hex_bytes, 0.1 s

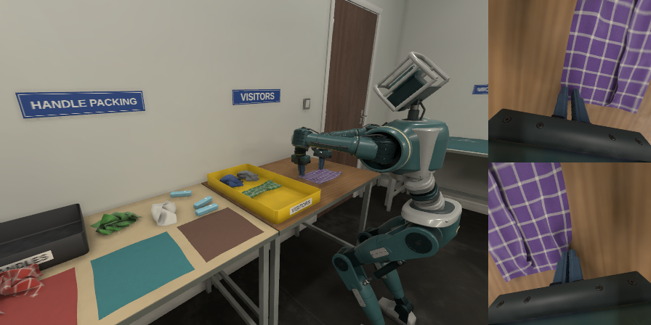R 508 493 1410, -8 99 -11, -62 3 78, 2. L 346 484 1281, 13 99 4, 60 -5 -80, 8. Base. Camera 1287, -1 30 95, 100 2 0

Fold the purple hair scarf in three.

800800800800800800F378037F27FD800800800DA8800800800
